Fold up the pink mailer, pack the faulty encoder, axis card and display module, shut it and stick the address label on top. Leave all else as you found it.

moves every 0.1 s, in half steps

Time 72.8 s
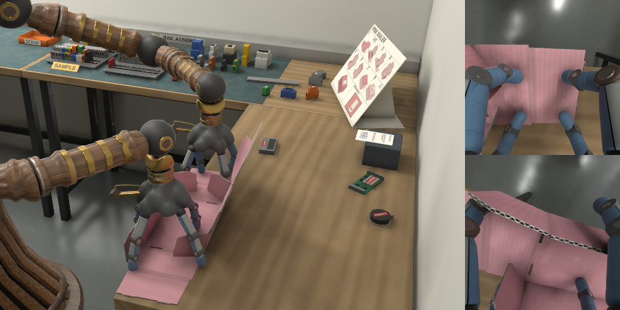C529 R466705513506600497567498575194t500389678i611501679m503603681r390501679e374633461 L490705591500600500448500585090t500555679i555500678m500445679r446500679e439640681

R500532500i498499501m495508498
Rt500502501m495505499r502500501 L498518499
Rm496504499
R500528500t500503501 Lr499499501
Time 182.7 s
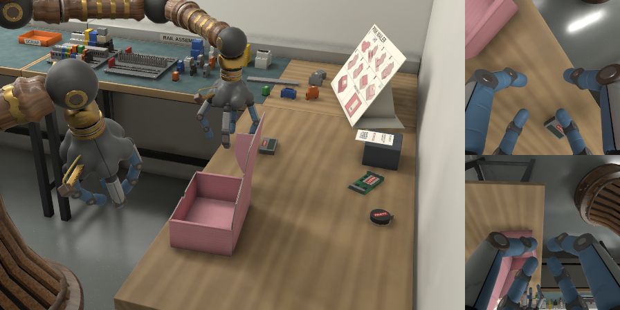C529 R443644474509594534448475582027t500476678i522500677m500523677r478500677e338606434 L504678606500600500401500511084t500556679i546500679m500453679r454500679e443605692

Rt500504499i494500498m500495498r506500498 L545498525500470500500t500488500e508494479
Rt500496502i505500503m500506503r494500503 L523498515500484500500t500497499i492500498m500508498r508500498e504500487
Rt500501500i501500500m500501500r500500501 Lt500499500i499500500m500501500r501500500e502504492
Rt500498501i505500502m500504502r495500502 Lt500499500i499500500m500502500r501500500
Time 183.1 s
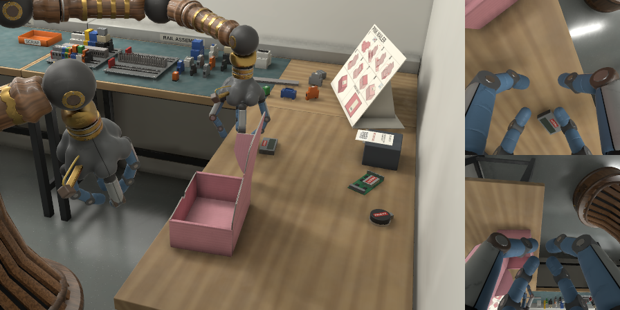C529 R443643474508594534446475581027t500477678i522500677m500523677r478500678e338605434 L511677609499600500400499497070t500548678i541500678m500458678r459500678e444604690

R495498503t500499501m500502502 Lt500491498i492500497m500509497r508500497
Lt500497500i502500500m500499500r498500500
Ri501500501 Li503500501 B503501500
Lt500502501 B509502500
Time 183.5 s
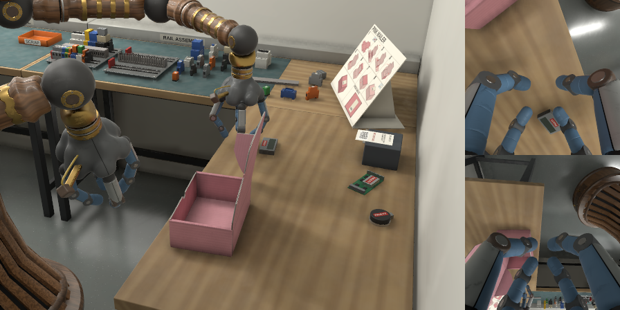C529 R443643474508594534446475581030t500475679i525500678m500525679r475500679e338606434 L511677609500600500400500497064t500543678i541500678m500460678r459500678e444604690

B514502500
B519503500
Lm500499500 B523504500
B528505500
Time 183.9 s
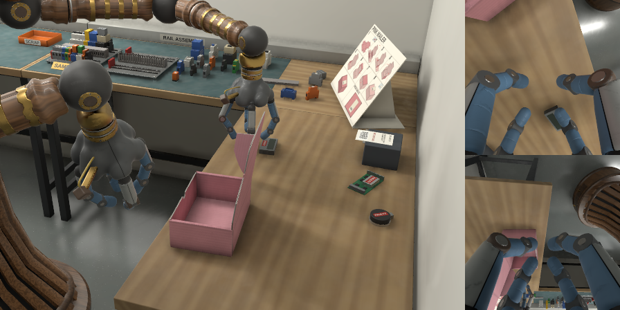C529 R451643473508594534446475581030t500475679i525500679m500525679r475500679e346606433 L519678608500600500400500498067t500544678i543500679m500457679r457500678e452605689

B531505500
B534506500
B537506500
B540507500
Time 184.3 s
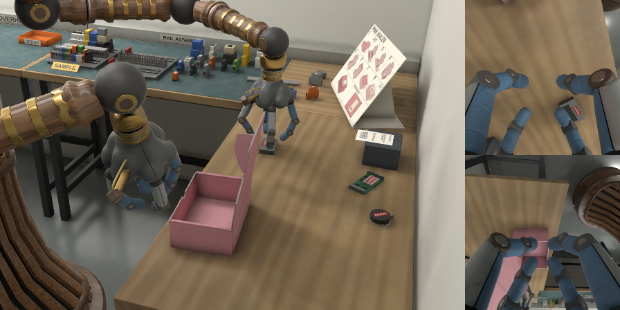C529 R466643471508594534446475581030t500475679i525500679m500525679r475500679e361606431 L533677606500600500400500498068t500544678i544500679m500456679r457500678e467604687

B542507500
B543507500
B544507500
L498498501 B544508499
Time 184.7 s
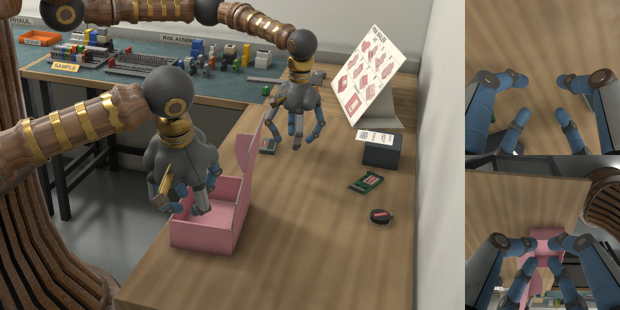C529 R485643468508594534446475581030t500475679i525500679m500525679r475500679e380606428 L553678603500600500400500498068t500544678i544500679m500456679r457500678e486604685

B543508499
B542507500
B541507500
R498498501 B539507500
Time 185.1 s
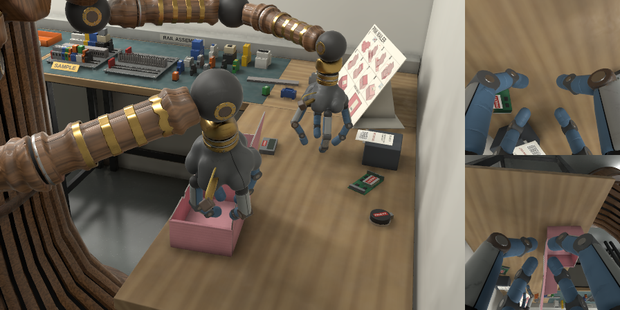C529 R501643466508594534446475581030t500475679i525500679m500525679r475500679e398606425 L569678601500600500400500498068t500544678i544500679m500456679r457500678e505604682

B537506500
B534505500
B530505500
B525504500
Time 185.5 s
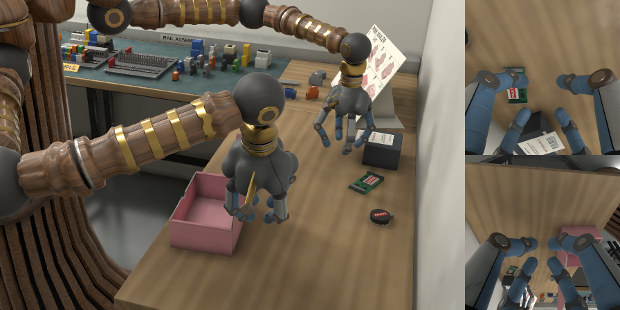C529 R519643463508594534447475581030t500475679i525500679m500525679r475500679e413606423 L587678598500600500400500498068t500544678i544500679m500456679r457500678e520604680

B521504500
B517503500
B512502499
B507501500
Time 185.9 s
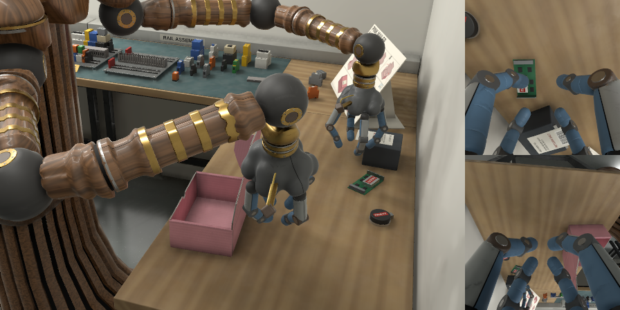C529 R526643462508594534447475581030t500475679i525500679m500525679r475500679e421606422 L594678597500600500400500498068t500544678i544500679m500456679r457500678e528604679

hold
hold
hold
hold
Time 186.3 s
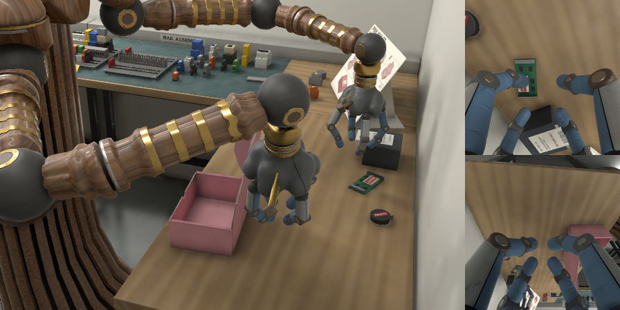C529 R526643462508594534446475581030t500475679i525500679m500525679r475500679e421606422 L594677597500600500400500498068t500544678i544500679m500456679r457500678e528604679

hold
hold
hold
hold
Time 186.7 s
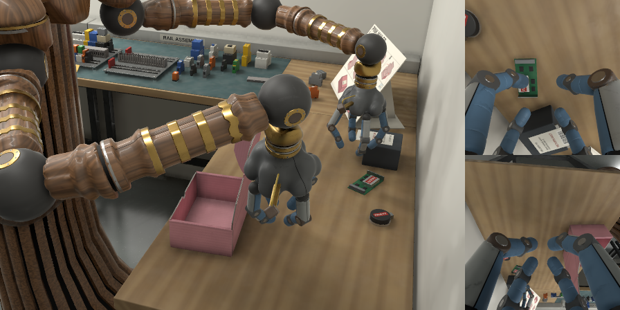C529 R527643462508594534446475581030t500475679i525500679m500525679r475500679e422606422 L595678597500600500400500498068t500544678i544500679m500456679r457500678e528604678

L527532493
L557566483
L564582478500498500500
L557578483e513538425
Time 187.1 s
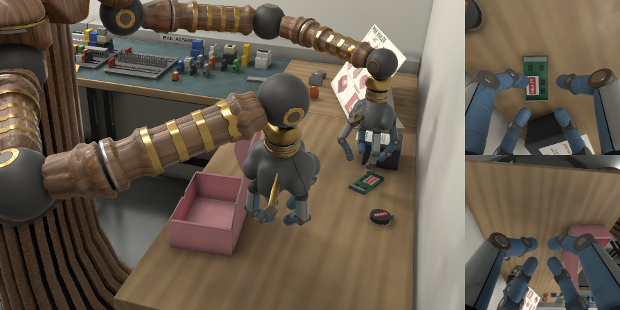C529 R527643462508594534447475581030t500475679i525500679m500525679r475500679e422606422 L605689594499600500400499497068t500544678i544500679m500456679r457500678e531611668

L532568490e503532451
L509554496t500498500i497500500m500502500r502500500e499528473
L498540501t500496500i495500500m500505500r504500500
L498528501499500498500i495500500
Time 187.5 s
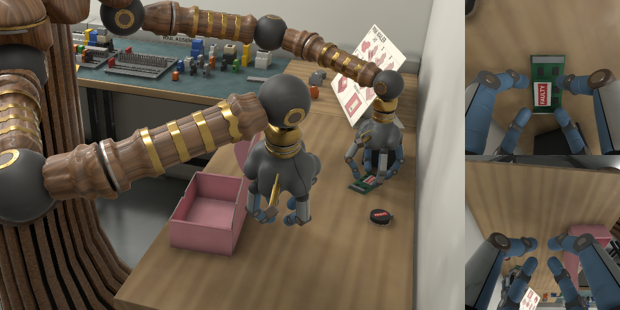C529 R527643462508594534446475581030t500475679i525500679m500525679r475500679e421606422 L609702593499600500400499497065t500542678i542500679m500458679r458500679e531617662

L499516502t500496500i495500500m500505500r504500500
L499508502t500496500i495500500m500505500r504500500
L498502501t500496500i495500500m500505500r504500500
L496502501t500496500i494500500m500505500r504500500
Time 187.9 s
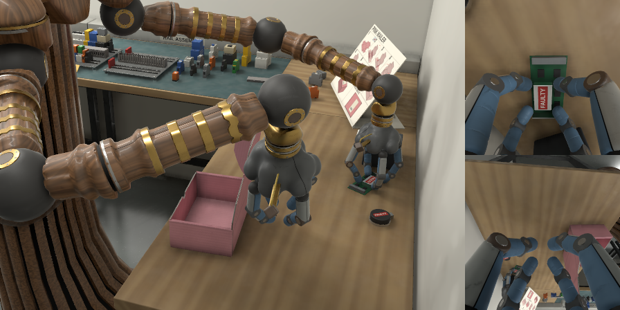C529 R527643462508594534447475581030t500475679i525500679m500525679r475500679e422606422 L609704593500600500400500497054t500537678i536500679m500464679r462500678e531618662

L498504501t500496500i494500499m500505500r504500500
L498504501t500496500i494500499m500505500r504500500
L498506501t500496501i500500499m500505500r503500501
Lt500501500m500499500r503500501
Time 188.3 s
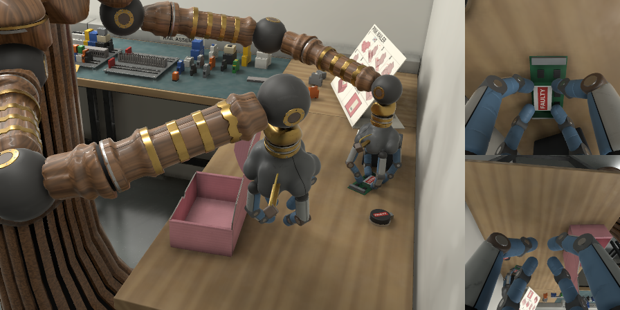C529 R527643462508594534446475581030t500475679i525500679m500525679r475500679e422606422 L609704593500600500400500497046t500533679i533499679m501468679r467501678e531618662

L498508501t500498499i495501498m499504498r501499500
Lt500496498i490501497m499507497r503499499
Li491500497r503499498
Lt500496498i493501498
L496502501i495501498r503499499
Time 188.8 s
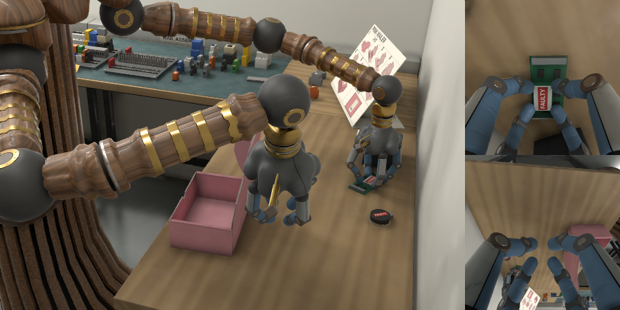C529 R527643462508594534446475581030t500475679i525500679m500525679r475500679e422606422 L609705593500600501400500497044t500533679i530499678m501470678r468501677e531618661

L496480501
L496452501i495502498
L491424502498502499500e504460509
L474416503500504500500i495503498m498504498r505499499
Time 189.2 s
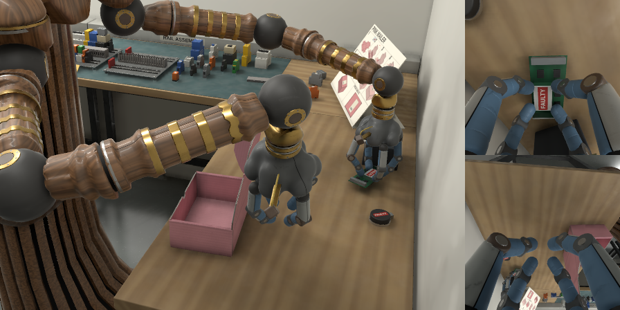C529 R527643462508594534447475581030t500475679i525500679m500525679r475500679e421606422 L608696592500600500400500498043t500533678i530498678m501470678r467501677e531614664

L444434507500512500500
L415460506499522502500
L400474508499526502500e486490556
L396476506499526502500e486488552
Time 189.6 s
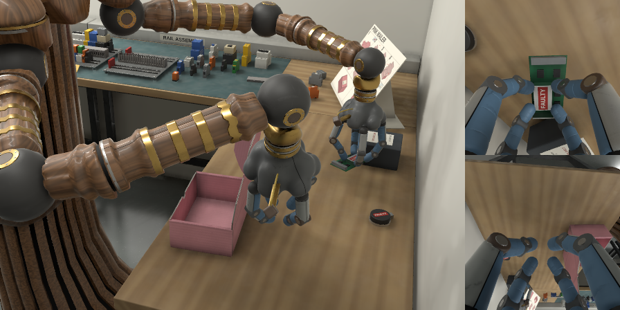C529 R527643462508594534447475581030t500475679i525500679m500525679r475500679e421606422 L592685593501600500401501511043t500533678i530499678m501470678r468501678e529609677

L396478508499526502500e485492548
L396478506499526502500e484496543
L395478506501526504500i495504499m497504499r505498498e486496536
L395476506501528504500e487492532
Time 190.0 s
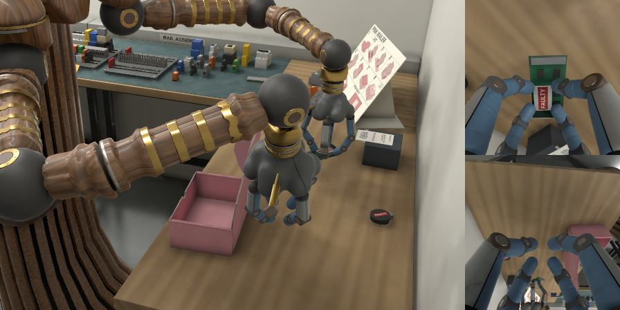C529 R527643462508594534446475581030t500475679i525500679m500525679r475500679e422606422 L570681594501600500405501531043t500533678i530499678m501470678r468501678e524606689

L396476506499528502500e485494533
L396476506499526502500e486496529
L395478506501526504500e490490522
L395478506501526504500e491494518
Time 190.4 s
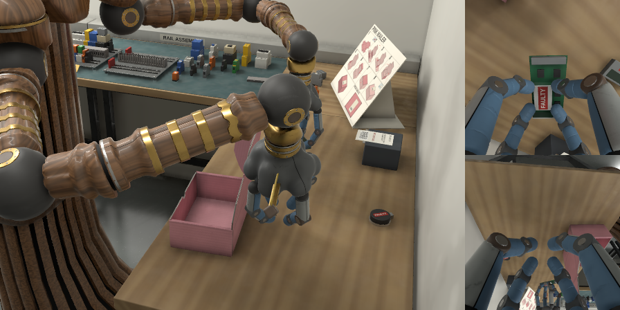C529 R527643462508594534446475581030t500475679i525500679m500525679r475500679e422606422 L547676595501600500413501549043t500533678i530499679m501470679r468501678e520604697

L397476505501526502500e494492515
L398476503499526502500e493490510
L397478498499528502500i495504497r506497497e499494502
L396478494501528502500e505490491
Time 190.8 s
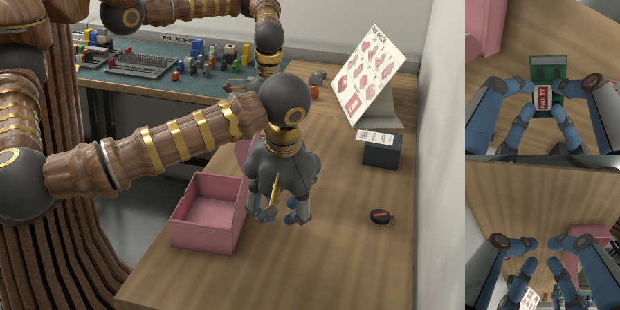C529 R527643462508594534446475581030t500475679i525500679m500525679r475500679e422606422 L525670596502600499424502565043t500533678i530499679m501470679r468501678e519601700

L396484488501526504500e512494478
L400478480499526502500
L399486474499526502500
L405486467501526502500
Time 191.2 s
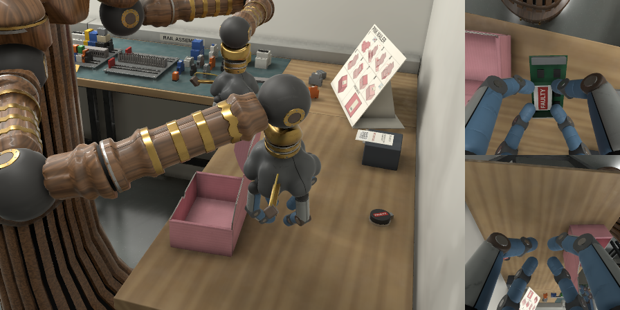C529 R527643462508594534447475581030t500475679i525500679m500525679r475500679e422606422 L503667591501600499439501579043t500533678i530499678m501470679r468501677e522599694

L418496450501520502500
L431504433499510502500
L443512420e537506384
L456516411499502502500e533504382
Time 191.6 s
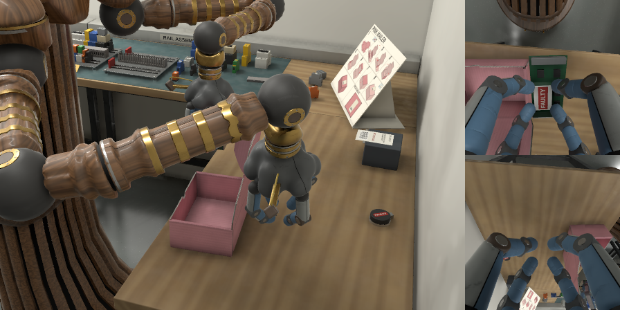C529 R527643462508594534447475581030t500475679i525500679m500525679r475500679e422606422 L488668578501600500446500584043t500533678i530499678m501470679r469501677e530599672

L474522408
L490528410r503498499
L510534413
L526536422
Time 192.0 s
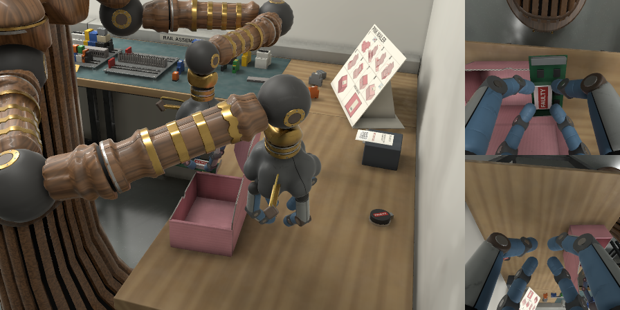C529 R527643462508594534447475581030t500475679i525500679m500525679r475500679e422606422 L486674557500600501447499585043t500533678i530499678m500471679r469501677e534603649

L521524454
hold
hold
hold
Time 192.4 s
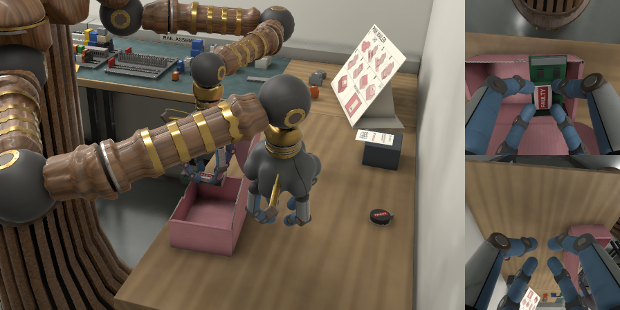C529 R527643462508594534446475581030t500475679i525500679m500525679r475500679e422606422 L489677551500600501447499585043t500533678i530499678m500471679r469501677e534605644

L499498502
hold
L500500500
L500498500
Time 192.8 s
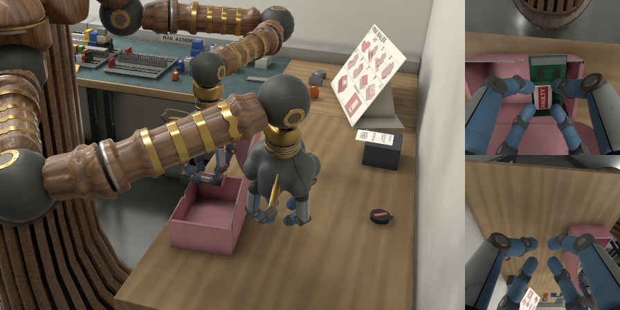C529 R527643462508594534447475581030t500475679i525500679m500525679r475500679e422606422 L489677551500600500447500585043t500533678i530499678m500471679r469501677e534605644

hold
hold
hold
L526524497e500508508
